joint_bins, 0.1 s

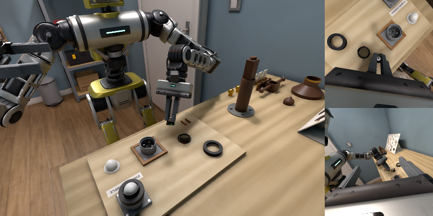R joints 18 44 24 113 -51 87 -32, 361 -247 1151, 18 98 -7, 98 -19 -12, 110. L joints 49 32 -55 118 -125 86 15, 426 40 904, 29 -38 -88, -80 -60 0, 11. Torso joints 391. Base. Camera 812 -201 1244, -73 40 -55, 51 86 -5

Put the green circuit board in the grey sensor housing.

128 128 128 128 128 128 128 255 132 124 126 120 135 126 113 17 128 128 128 128
